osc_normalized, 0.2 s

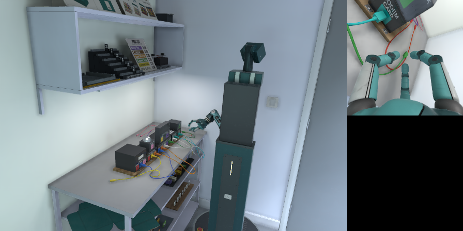R 329 456 916, 4 88 -48, 88 20 44, 29, tips 0 -23 153, 19 11 153, -20 11 152. Base. Camera -1652 -197 1671, 88 37 -30, 39 -92 4

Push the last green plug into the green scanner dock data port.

[0.196, 0.125, -0.084, -0.159, 0.010, -0.007, 0.61, 0.000, 0.000, 0.000, 0.000, 0.000, 0.000, 0.000, 0.000, 0.000, 0.000, 0.000, 0.000]
